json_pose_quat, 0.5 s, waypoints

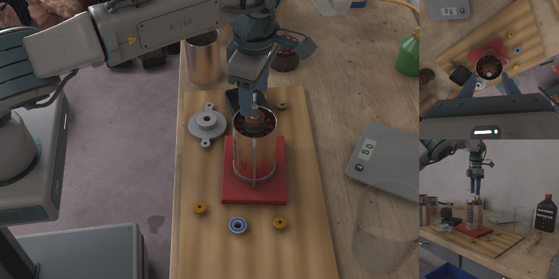R 604 -112 234, 0 0 -100, -52 -85 0, 58. Camera 502 -737 868, 2 65 -76, 99 -10 -6
{"arm": {"position": [0.604, -0.112, 0.234], "rotation": [0.002, -0.962, 0.272, 0.001], "gripper": 0.058}}

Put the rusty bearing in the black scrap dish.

{"arm": {"position": [0.604, -0.112, 0.187], "rotation": [0.001, -0.962, 0.272, 0.002], "gripper": 0.046}}
